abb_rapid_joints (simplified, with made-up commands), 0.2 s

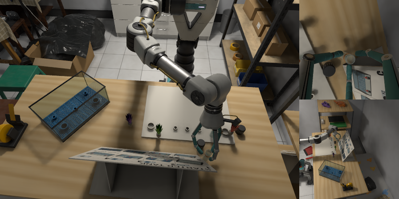R joints 103 8 -96 57 -97 69 -83, 776 94 65, 39 10 -91, 66 -72 20, 37, tips 0 -25 200, 22 12 199, -22 13 199. Torso joints 239. Base. Camera 1099 -83 795, -61 -10 -79, -14 99 -2
MoveAbsJ [103.3,7.9,-96.0,56.9,-97.2,68.5,-83.2], v10, fine, tool0;
g_MoveTo 37.2;
Set_thumb [0.0,-24.6,199.7];
Set_index [21.6,12.4,199.4];
Set_middle [-21.9,12.9,199.3];
Set_torso [239.2];
Set_base [0.0,0.0,0.0];

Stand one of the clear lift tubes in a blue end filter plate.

g_MoveTo 29.8;
Set_thumb [0.0,-19.9,199.7];
Set_index [17.8,10.6,199.4];
Set_middle [-18.1,10.5,199.3];
Set_base [0.0,-0.2,0.0];
